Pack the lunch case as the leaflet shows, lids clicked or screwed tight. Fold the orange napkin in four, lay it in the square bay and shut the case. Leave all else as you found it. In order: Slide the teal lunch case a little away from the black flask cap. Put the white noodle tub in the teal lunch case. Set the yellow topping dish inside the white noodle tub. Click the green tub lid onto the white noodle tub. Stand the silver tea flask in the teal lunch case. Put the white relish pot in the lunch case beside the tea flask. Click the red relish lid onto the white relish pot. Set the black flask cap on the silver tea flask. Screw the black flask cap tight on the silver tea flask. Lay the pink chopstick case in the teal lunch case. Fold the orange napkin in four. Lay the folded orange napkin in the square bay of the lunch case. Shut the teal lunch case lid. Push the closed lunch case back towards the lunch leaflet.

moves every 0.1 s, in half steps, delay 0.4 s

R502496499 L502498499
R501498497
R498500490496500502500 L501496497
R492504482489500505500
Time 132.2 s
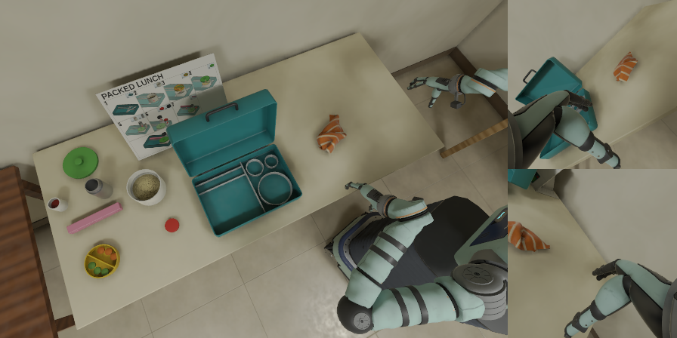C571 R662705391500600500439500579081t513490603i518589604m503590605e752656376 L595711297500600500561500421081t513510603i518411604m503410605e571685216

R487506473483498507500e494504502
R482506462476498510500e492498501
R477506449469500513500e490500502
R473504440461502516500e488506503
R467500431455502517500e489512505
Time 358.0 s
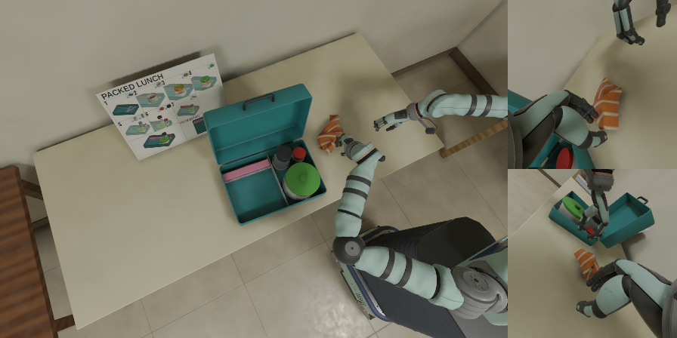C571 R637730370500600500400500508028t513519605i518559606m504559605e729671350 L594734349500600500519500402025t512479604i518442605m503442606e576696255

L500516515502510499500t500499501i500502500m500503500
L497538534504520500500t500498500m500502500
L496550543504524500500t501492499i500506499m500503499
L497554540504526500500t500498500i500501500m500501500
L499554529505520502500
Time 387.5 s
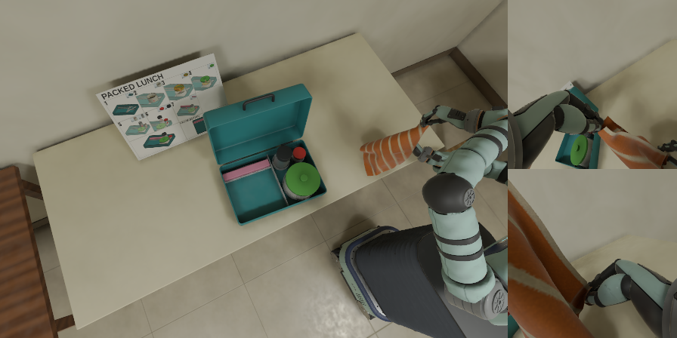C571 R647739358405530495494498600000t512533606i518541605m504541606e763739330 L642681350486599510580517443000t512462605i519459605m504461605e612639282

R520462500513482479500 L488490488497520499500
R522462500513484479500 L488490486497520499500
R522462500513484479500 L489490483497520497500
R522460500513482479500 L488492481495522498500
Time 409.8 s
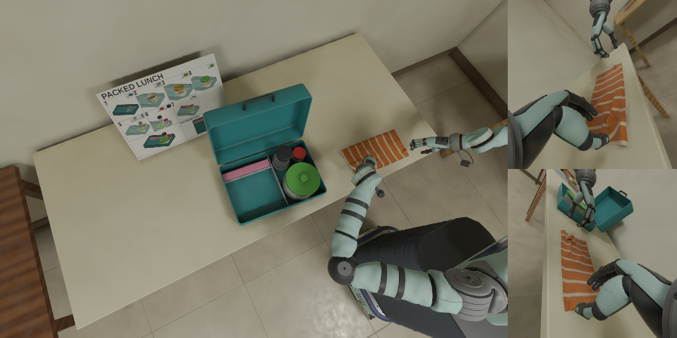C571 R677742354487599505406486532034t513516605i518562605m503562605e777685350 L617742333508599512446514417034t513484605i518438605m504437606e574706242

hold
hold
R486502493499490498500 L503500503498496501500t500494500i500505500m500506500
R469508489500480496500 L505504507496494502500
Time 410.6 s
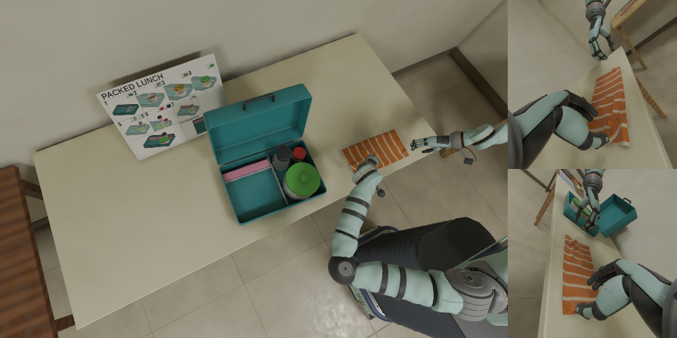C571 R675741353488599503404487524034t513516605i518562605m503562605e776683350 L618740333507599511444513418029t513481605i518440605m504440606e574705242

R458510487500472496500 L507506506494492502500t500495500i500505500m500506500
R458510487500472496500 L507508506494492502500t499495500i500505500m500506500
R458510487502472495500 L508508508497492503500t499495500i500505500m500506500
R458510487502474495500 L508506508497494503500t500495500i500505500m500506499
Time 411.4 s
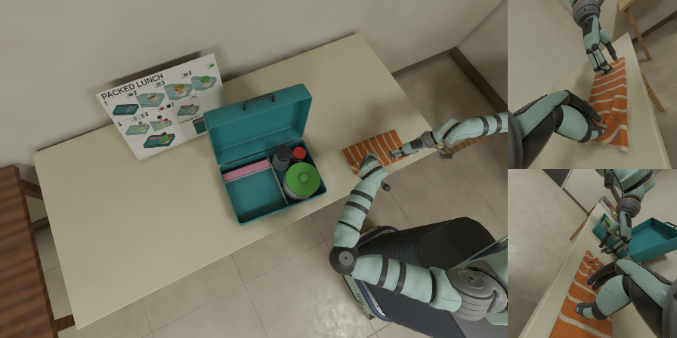C571 R656747348496600500402497481034t513516605i518562605m503562605e752685354 L620745337503600504454505411004t512470605i518452606m504455606e576706248

R486528493500490500500 L503530503498496501500t501490496i499508497m500504499
R497528497 L504530500
R502520499 L501522497t501495499i500501499m500501500
R502510499 L501514497
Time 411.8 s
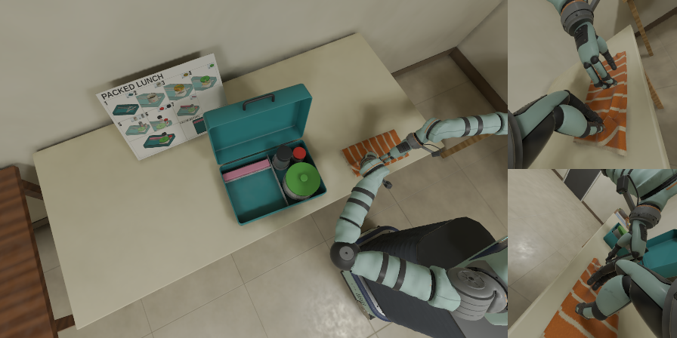C571 R647751345500600499407500463034t513516605i518562605m503562605e740691353 L621749338500600501458501409000t513465605i518456606m504458605e577707251

R502504499502500499500 L504510498t501496499i500499500
R504504498e495498498 L504508498t502490497i500503499m500504499
R504504498 L502506499t502485495i499507497m500505498
hold
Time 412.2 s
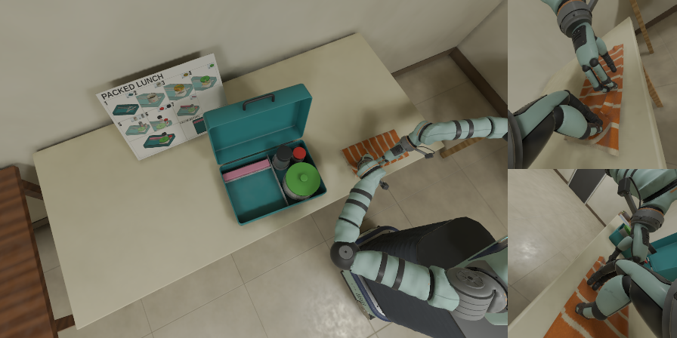C571 R646757345500600499408500460034t513516605i518562605m503562605e737696352 L621755338501600500459500409000t512466605i518460605m504459605e578711251

R502504499t500501500 Lm500505498
Lt503486495
Rm500501501
Ri501501501 L499498498i500507497
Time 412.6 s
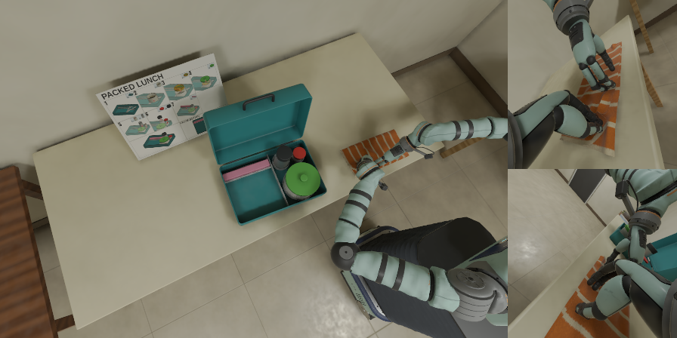C571 R646757345500600500408500460034t513516605i517562605m503562605e736695352 L621757338501600500459500409000t511465605i517460605m503461605e579712251

Lt503485495
hold
Ri500502500 Lt503485495m501505497
R504506498 L502498499500502500500
Lt503485495
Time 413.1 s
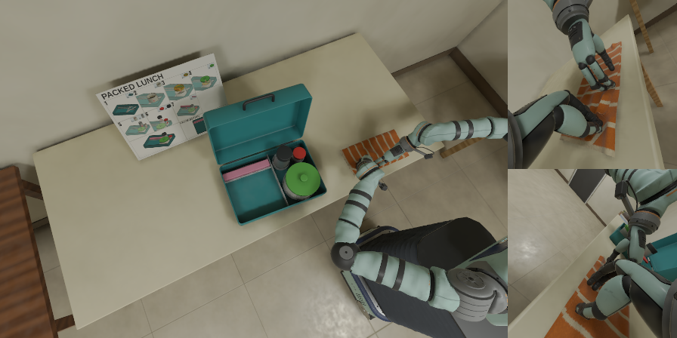C571 R645757345500600500408500460034t513516605i518562605m503562605e736695352 L621757338501600500459500409000t511464605i518461604m503461605e579712251

L499498498500504500500m502505498
L499498498500506500500i498507497
hold
L501498497500504500500
L501498497500506500500
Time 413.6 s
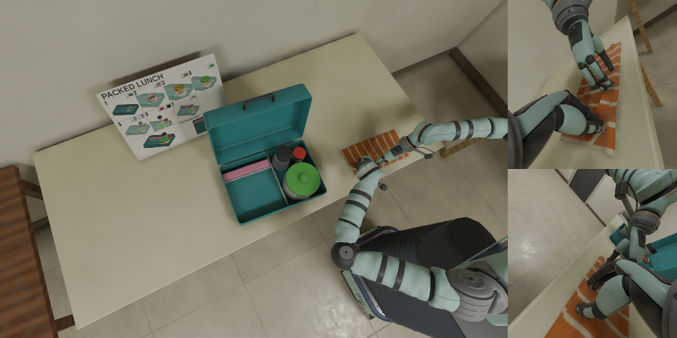C571 R646757345500600500408500460034t512516605i518562605m503562605e736696352 L621757338500600500458500409000t511463605i519461604m503461605e579712251

L499498498500504500500
Rt501500500i500502501m501502501 L499498498500504500500
L501498497500504500500
Rm501502500 L501498497500504500500
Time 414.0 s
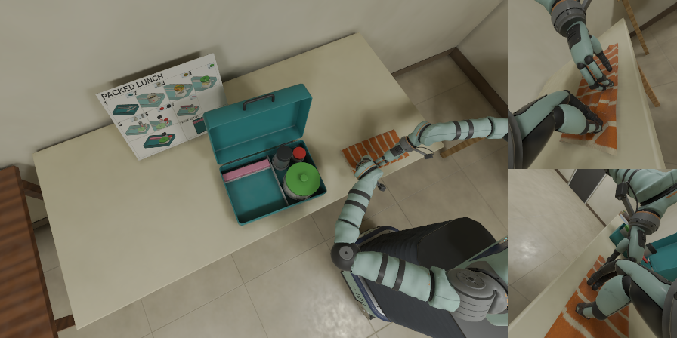C571 R646757345500600500408500460034t512516605i518562605m503562605e736696352 L621757338500600500455500411000t512463605i518460605m504462605e579712251

Ri501503500m500502500 L499498498500504500500
L499498498500506500500
hold
L499498498500504500500
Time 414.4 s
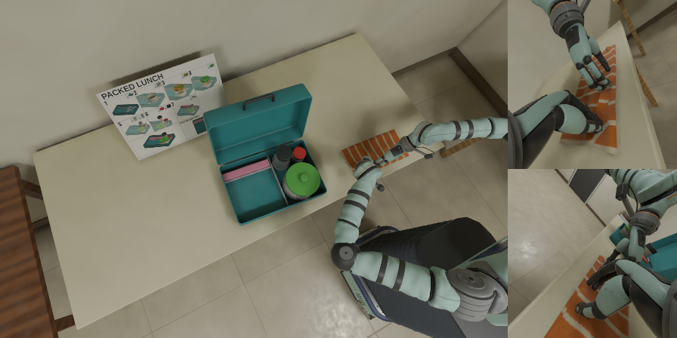C571 R646757345500600500408500460034t513516605i518562606m504563605e736696352 L620757338500600500452500412000t512463605i518460605m504463605e579711251

Rm499500500 L499498498500504500500
L501498497500504500500
L501498497500506500500
Rm500500501 L499498498
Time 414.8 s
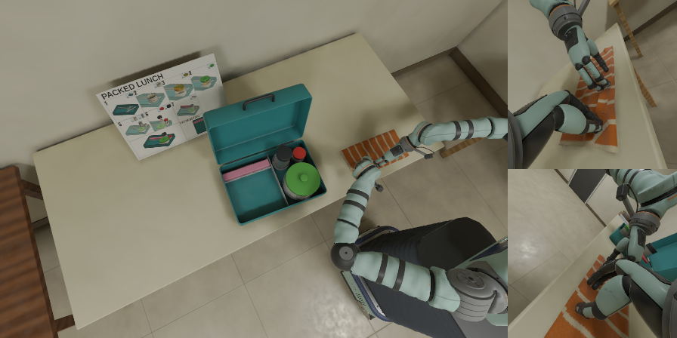C571 R646757345500600500408500460034t513516604i518563605m504564605e736696352 L620757337501600500448500414000t512463605i518460605m504463605e579711251

Ri500502501 L499498498501504502500
L501498497500506500500
Rt499500500 L501498497
Ri500502500 L499498498500504500500
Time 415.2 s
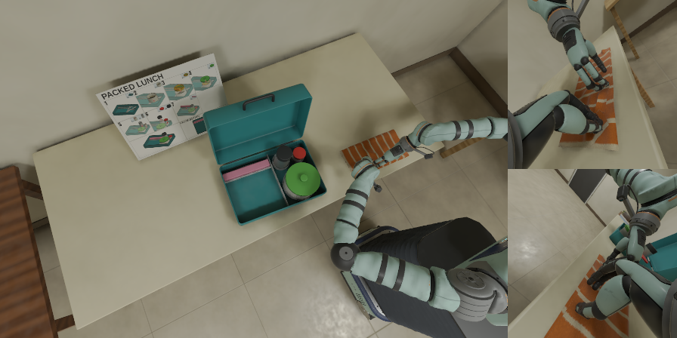C571 R646757345500600500408500460034t513516604i518563605m503563605e736696352 L620757337501600500446500416000t512463605i518460605m504463605e579711251

hold
L499498498500504500500
L499498498500506500500
L499498498500506500500
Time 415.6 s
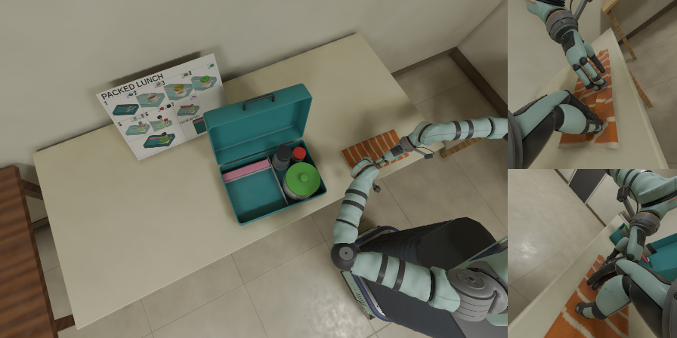C571 R645757345500600500408500460034t513516604i518562606m503563606e736696352 L620757337501600500443500418000t512463605i518460605m504463605e579711251

Rm500499500 L501498497500504500500
L501498497500504500500
Rt500499500 L501498497500504500500
L499498498501504502500
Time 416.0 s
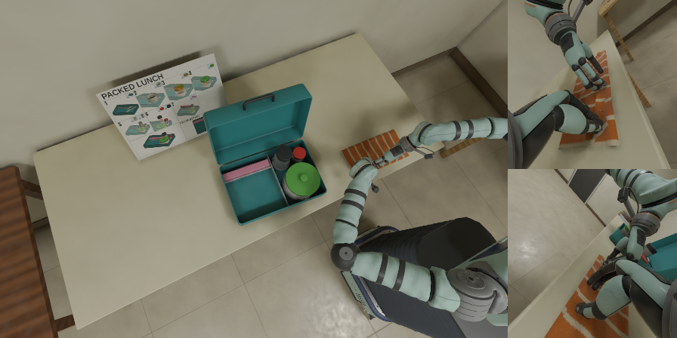C571 R645757345500600500408500460034t512516604i518562605m503563605e737696352 L619757337501600500439500421000t512463605i518460605m504463605e579711251

Ri500503500 L499498498498504501500
L501498497498506501500
L501498497
Rm501500500 L499498498500504500500
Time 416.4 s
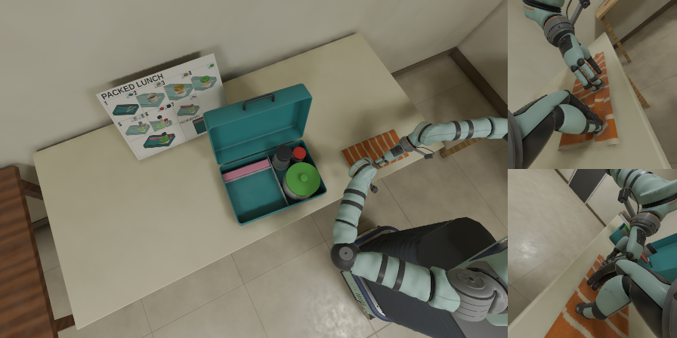C571 R645757345500600500408500460034t512516604i518562605m503563605e736696352 L619757336500600500437500422000t512463605i518460605m504463605e579711251

L499498498500504500500
Ri500502501 L501498497500504500500
Rm500500501 L501498497500504500500
Rt501500500 L499498498500506500500
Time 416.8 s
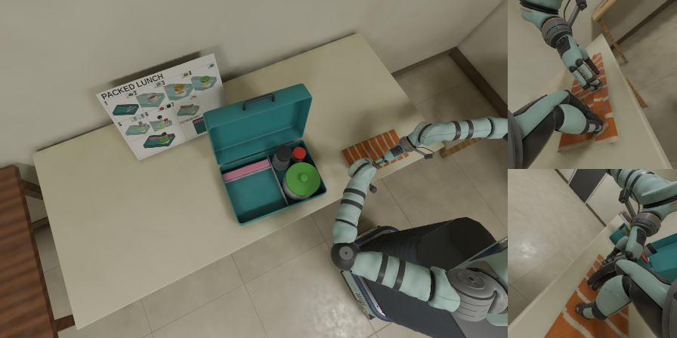C571 R645757345500600500408500460034t512516604i518563605m503562605e736696352 L619757336500600499434500425000t512463605i518460605m504463605e579711251

Rm499500500
Ri500502500 L501498497500504500500
L501498497500506500500
Ri500501500
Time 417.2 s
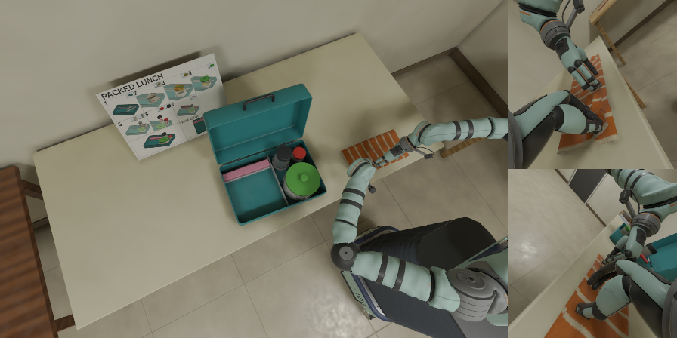C571 R645757345500600500408500460034t513516604i518563605m504563605e736696352 L619757336500600499432500427000t512463605i518460605m504463605e579711251

L499498498500504500500
L499498498500504500500
Ri500501501 L499498498500504500500
Rm500501501 L501498497500506500500
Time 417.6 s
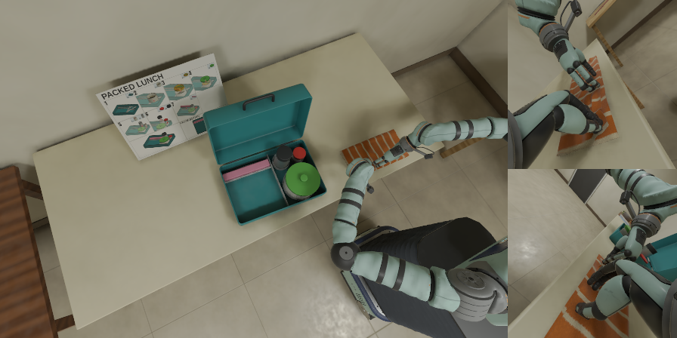C571 R645757345500600500408500460034t513516604i518563605m503562605e736696352 L619757335500600500429500430000t512463605i518460605m504463605e579711251

Rt500500501 L501498497
L499498498500504500500
L499498498500504500500
L501498497500504500500
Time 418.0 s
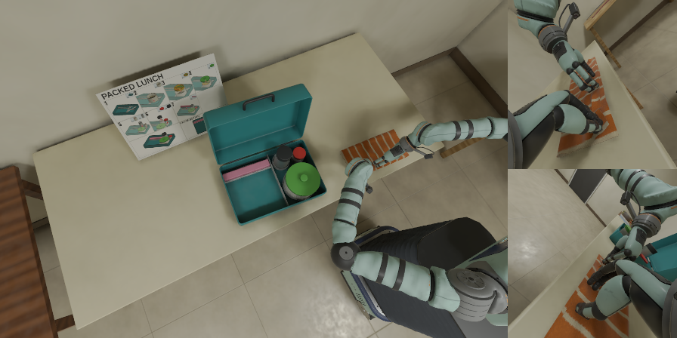C571 R645757345500600500408500460034t513516604i518563605m503562605e736696352 L618757335500600500427500432000t512463605i518460605m504463605e579711251

Rt500500499 L501498497500506500500
L499498498
Ri500501500 L499498498501504502500
Rm500501500 L499498498501506502500
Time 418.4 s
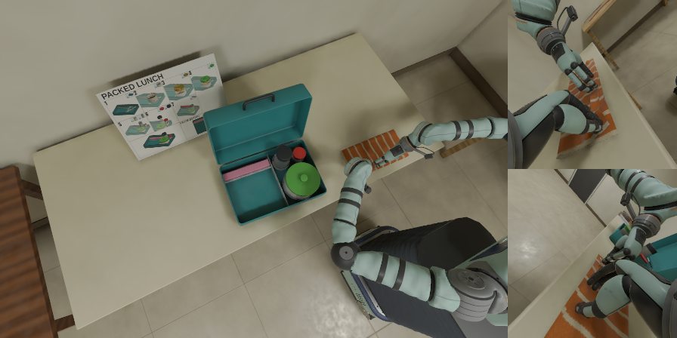C571 R645757345500600500408500460034t513516605i517563606m503563606e736696352 L618757335500600500425500434000t512463605i518460605m504463605e579711252

hold
Ri501501500 L499498498500504500500
L499498498500504500500
L501498497500504500500
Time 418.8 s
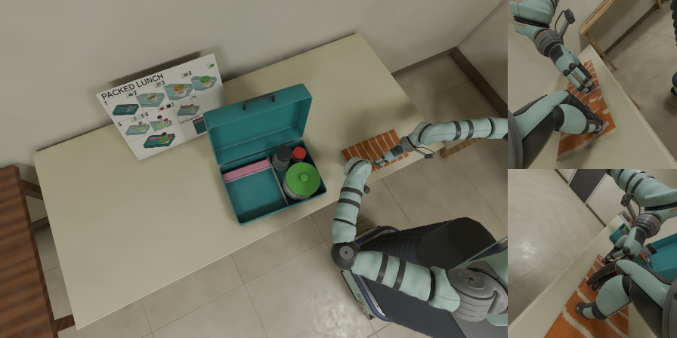C571 R645757345500600500408500460034t513516604i517563606m503563605e737696352 L618757334500600500422500438000t512463605i518460605m504463605e579711252

Ri500501500 L501498497500506500500
hold
L499498498500504500500
Rt499500501 L499498498500506500500
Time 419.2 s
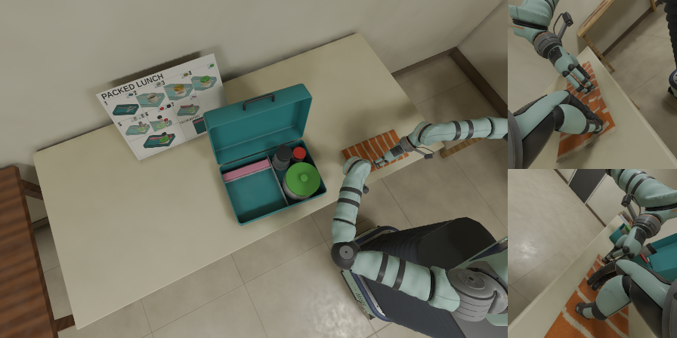C571 R645757345500600500408500460034t513516604i518563605m503563605e737696352 L618757334500600500420500440000t512463605i518460605m504463605e579711252

hold
L501498497500504500500
L501498497500506500500
L499498498
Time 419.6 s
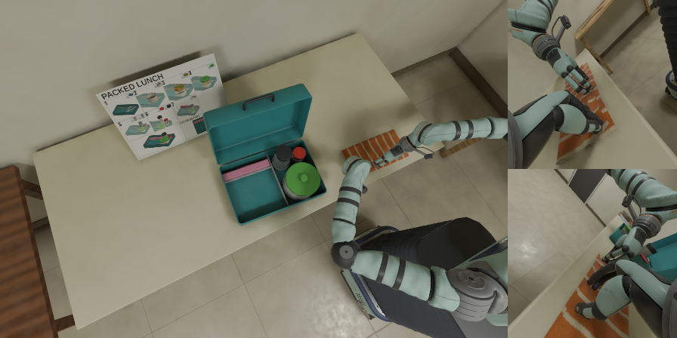C571 R645757345500600500408500460034t513516604i518563605m503563605e737696352 L618757334500600500417500444000t512463605i518460605m504463605e579711252

Ri501500500 L499498498498504501500
L499498498500504500500
L501498497500504500500
Rt499499499 L501498497500504500500
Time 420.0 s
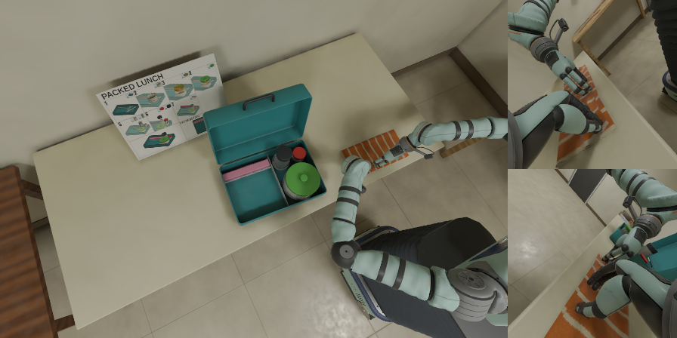C571 R645757345500600500408500460034t513516605i518563605m503563605e736695352 L617757334500600500416500446000t512463605i518460605m504463605e579711253

L502498499500506500500
Ri499500500
hold
L499498498
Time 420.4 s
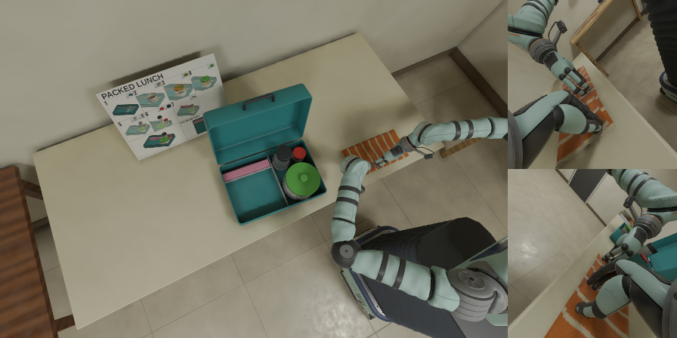C571 R645757345501600500408501460034t513516605i518563605m503563605e736695352 L617757333500600500414500449000t512463605i518460605m504463605e579711253

Ri500500501
Rm501501501
L502498499
Rt501500500
L503500501
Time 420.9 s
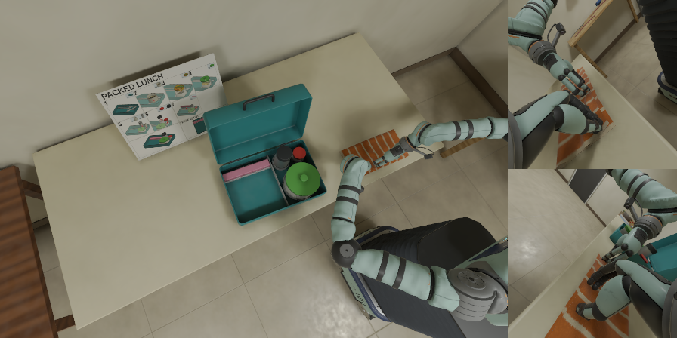C571 R645757345500600500408500460034t512516604i518563605m503563605e736696352 L617757333500600500413500451000t512463605i518460605m504463605e580711253

hold
Rm500501500
hold
Rm499501500
hold
Ri500501500 L502498499500502500500
L501498497500504500500
L499500498500504500500
L499500498500504500500
L501498497500506500500
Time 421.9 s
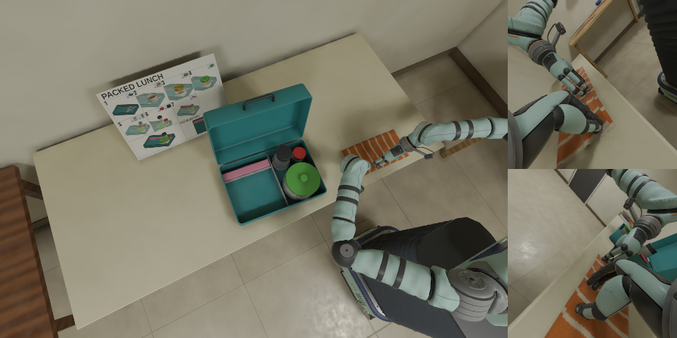C571 R645757345500600500408500460034t513516604i518562606m503563605e737696352 L617757333500600500413500451000t512463605i518460605m504464605e580711254

L499498498500506500500
Rt500501501 L499500498500504500500
Rm500500501 L499496498501504502500
L501480497
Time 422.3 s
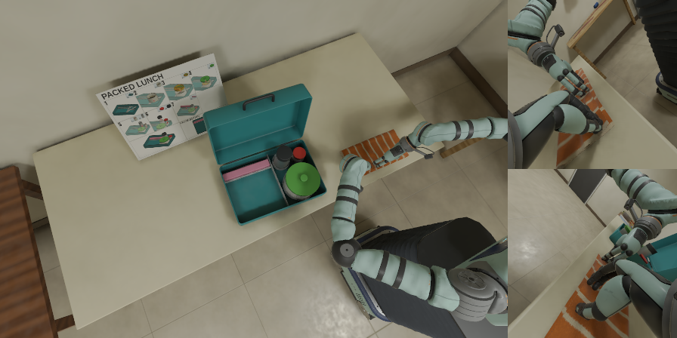C571 R645757345500600500408500460035t513516604i518563605m503563605e737696352 L617757333500600500412500453000t512463605i518459605m504464605e580711254

L502464499
L502462499
L500470500
L500480500
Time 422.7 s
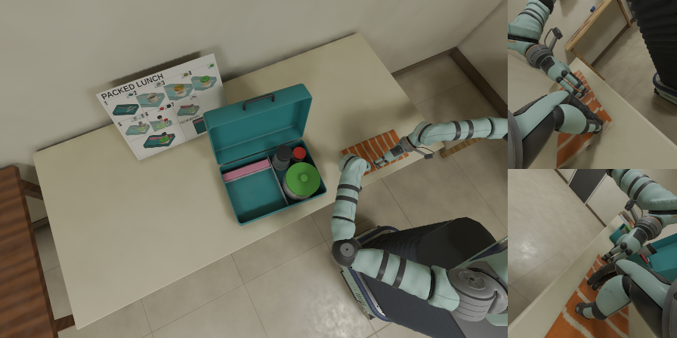C571 R645757345500600500408500460034t513516605i518563605m503563605e737696352 L617757333500600500410500457000t512463605i518459605m504464605e580711254

Rm500500499 L502488499t501500499i500499500m499495500
L502492499
Rt500500499
L502496499t500498499
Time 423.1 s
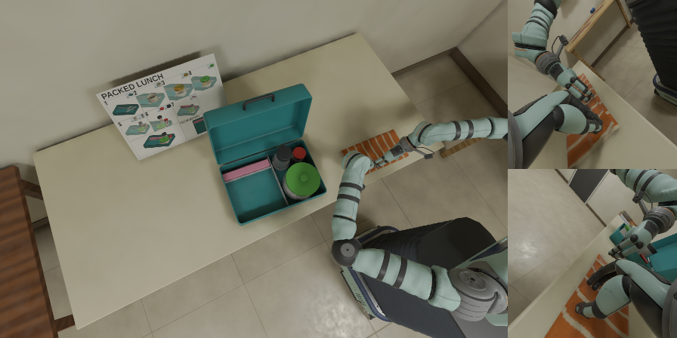C571 R645757345500600500408500460034t513516605i518563605m503563606e736695352 L617750333499600500410499457000t512463605i518460605m504464605e579707254

Rm500500501 Lt500497499
Ri499501500 Lt501496499
Lt501496499
hold
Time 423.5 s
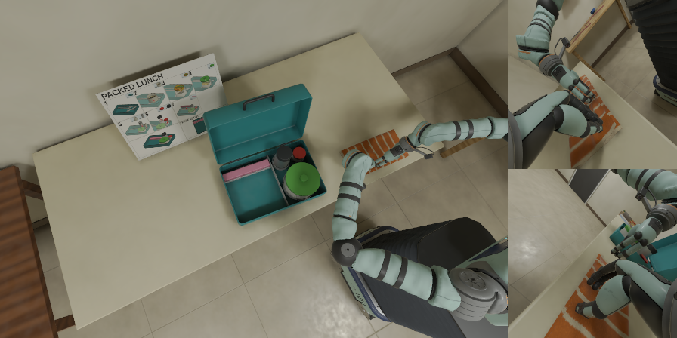C571 R645757345500600500408500460034t513516605i518563605m503563605e736695352 L617749333499600500410499457000t512465605i518459605m504461604e578707254

Lt501497499
Ri500501500 Li501499500
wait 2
Lt500498499i500498500
Rt499500501
hold
Ri501501501 Li500499500
Lt500497499m500501500
Rm500501500 Li501499500
hold
Lt500498499i501498500m500499500
hold
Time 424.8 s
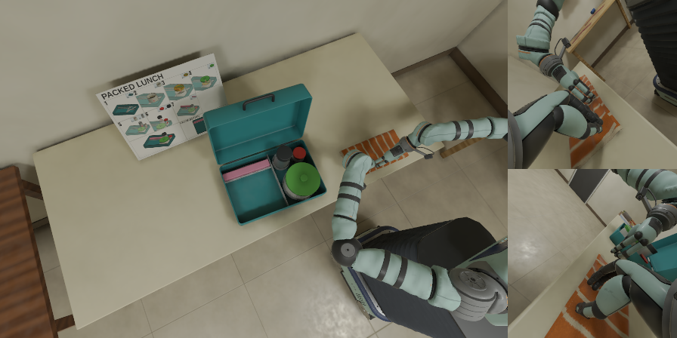C571 R645757345500600500408500460034t513516605i518563606m503563605e736695352 L617749333499600500410499457000t511465604i519459605m503459605e578707254

hold
Lt500497498i500499500m500501500
Lm500501500
Rt500500499 Lt500496499
L502498504i501498500
L505496528500502500500t500501500i501494501m500495501
Rm501500501 L509494557t500512500i502485502m499485502
L511494578500504500500t500520500i501477501m499483501
Ri500501500 L514494590500504500500t500519500i501481500m500488499
L526496584500502500500t500512500i499487499m501490499
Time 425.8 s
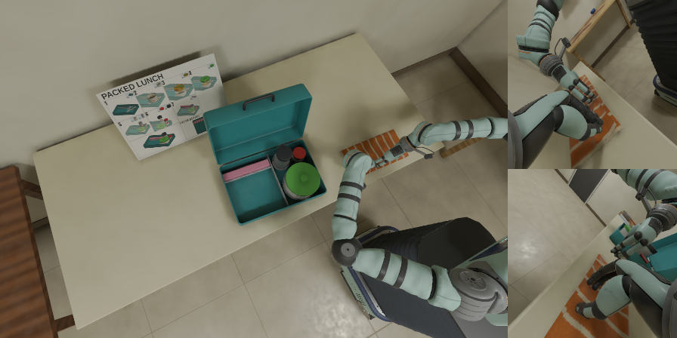C571 R645757345500600500408500460034t513516604i518563606m503563605e736696352 L617749333499600500410500457000t511465604i519460605m503460605e578707255

L543498573t501504500i498495499
Rm499500500 L558500560503502501500
L566504550
L559514538i500501500m500499500
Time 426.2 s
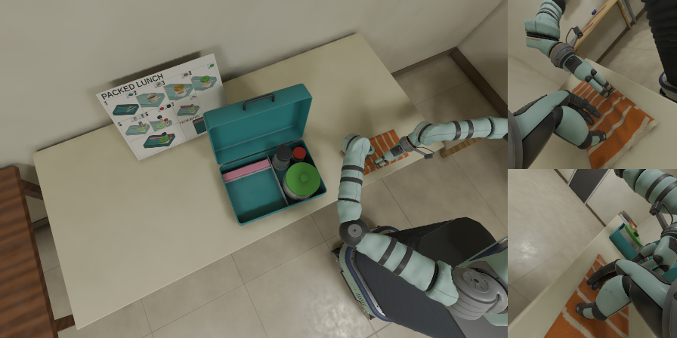C571 R645757345500600500408500460034t513516604i518562606m504563605e737696352 L619748349500600499409500459026t511481604i520441606m503444605e587706271

L545524525i500501500
Rt500500501 L525530513t501499500i499501500
L508530503
L501520497
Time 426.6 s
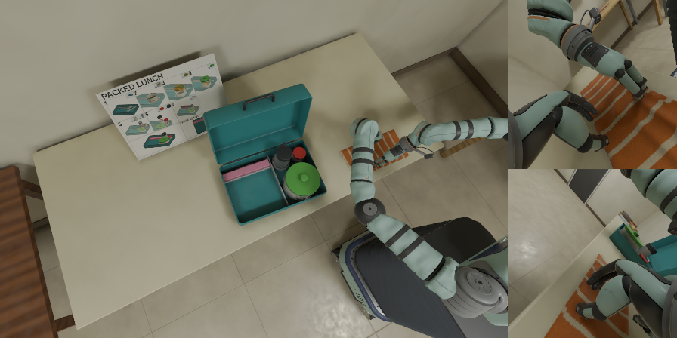C571 R645757345500600500408500460034t513516604i518563605m503563605e737696352 L630749363501600499408500461036t512485604i518436605m504438605e601705285

Rt500499500 L501512497
L499506498
Ri499500500 L499502498
hold
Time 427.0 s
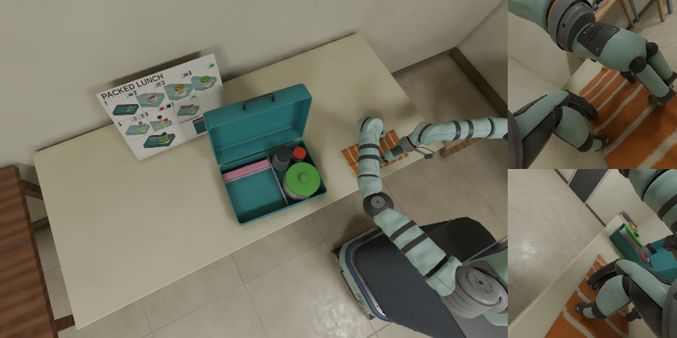C571 R646757345500600500408500460034t513517605i518563605m503563605e736696352 L636756367501600499408500461035t513485604i518437605m504437605e608707289

hold
Rt500505500i500495500m500495500 Lt500496500i500505500m500504500
hold
Ri501495500m500495500 Li500505500m500504500
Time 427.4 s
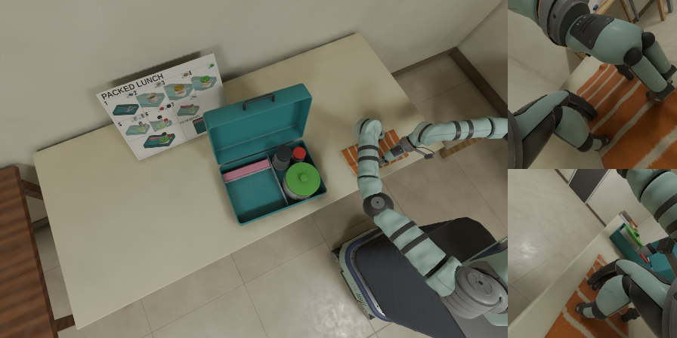C571 R646757345500600500408500460034t513516604i517563605m503563605e736696352 L636758367501600500408500461034t513484604i517437605m504437605e608708289

Rt500505500i501495500m500495500 Lt500496500i500505500m500504500
Rm500495500 Li500505500m500504500
Rt500505500i500496500m500495500 Lt500497500i500505500m500504500
Rt500505500i500495500m500495500 Lt500496500i500506500m500504500
Rt500505500m500495500 Li500505500m500504500
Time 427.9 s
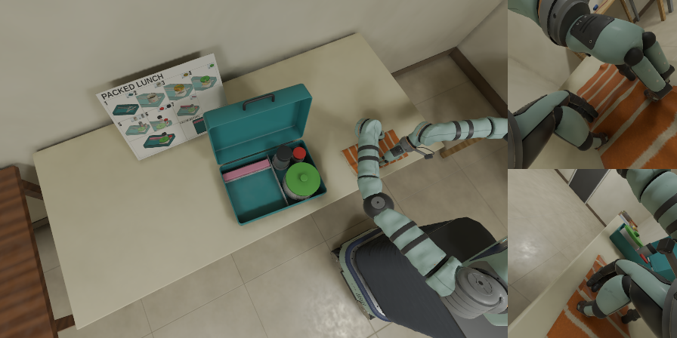C571 R646757345500600500408500460026t512520605i517559605m503558605e736696352 L636758367501600500408500461028t513482604i517441605m504441605e609708289

Rt500505500i500495500m500495500 Lt500496500i500506500m500504500
Rt501506500i500495500m500495500 Lt500496500i500506500m500504500
Rt501506500i500495500m500495500 Lt500496500i500506500m500504500
Rt501506500i500495500m500495500 Lt500496500i500506500m500504500
